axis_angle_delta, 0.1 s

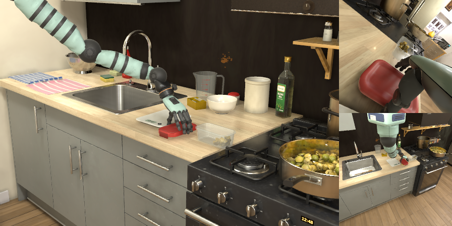R 588 260 936, 0 0 -100, 93 -37 0, 96, tips 15 -15 121, 26 108 123, 5 109 124, -16 109 120, -40 104 102. Base. Camera 1253 -1325 1530, -39 87 -30, 91 41 0

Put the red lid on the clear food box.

position: 0.0 0.0 -0.4; rotation: 0.63 -0.78 0.05 0.2; thumb: 0.0 0.0 0.0; index: 0.0 0.0 0.0; middle: 0.0 0.0 0.0; ring: -0.1 0.0 0.0; little: 0.0 0.1 -0.1
base: 0.0 0.0 0.0
